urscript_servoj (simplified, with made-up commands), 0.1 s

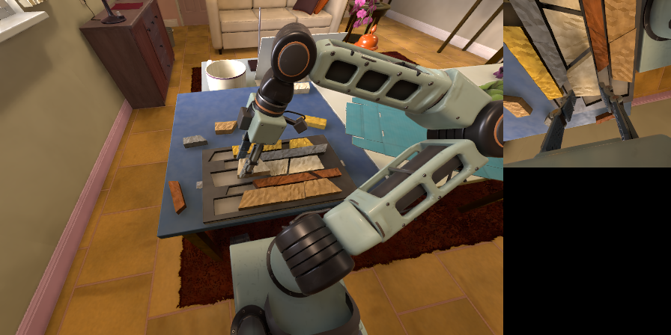R joints -106 -69 -49 133 -41 85 -18, 279 92 879, 2 31 -95, -100 1 -1, 54. Torso joints 126. Base. Camera -8 122 1252, 58 -10 -81, -18 -98 0
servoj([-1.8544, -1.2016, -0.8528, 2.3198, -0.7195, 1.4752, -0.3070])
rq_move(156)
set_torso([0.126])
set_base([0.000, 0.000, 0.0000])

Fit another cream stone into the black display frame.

servoj([-1.8509, -1.1981, -0.8670, 2.3255, -0.7180, 1.4710, -0.3205])
rq_move(179)
